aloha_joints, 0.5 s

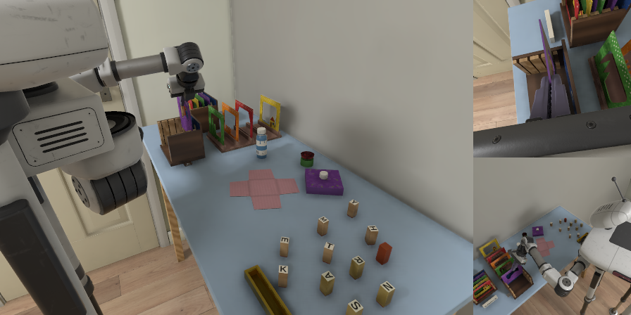R joints -96 105 76 118 112 100 -95, 614 374 203, 17 64 -75, 97 -25 1, 2. Torso joints 638. Base. Camera 150 -480 491, 55 68 -48, 76 -65 -5
[-1.681, 1.839, 1.331, 2.056, 1.950, 1.737, -1.650, 0.02, 0.638, 0.000, 0.000, 0.000]

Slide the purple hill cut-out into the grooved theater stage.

[-1.681, 1.770, 1.452, 2.112, 2.058, 1.689, -1.720, 0.00, 0.638, 0.000, 0.000, 0.000]
